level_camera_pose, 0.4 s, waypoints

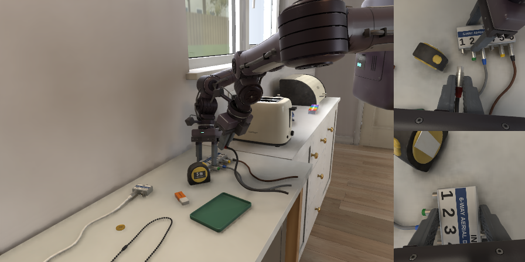R 15 398 932, -5 94 -34, -78 17 60, 57. L 70 295 822, -31 88 36, 76 0 65, 10. Base. Camera 422, -1 29 96, 100 5 0
R504599483495594466422517560057 L517574455469588536576500565010 B500500500

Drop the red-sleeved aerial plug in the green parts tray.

R504600483495594466422518560047 L519572433487588546596500527000
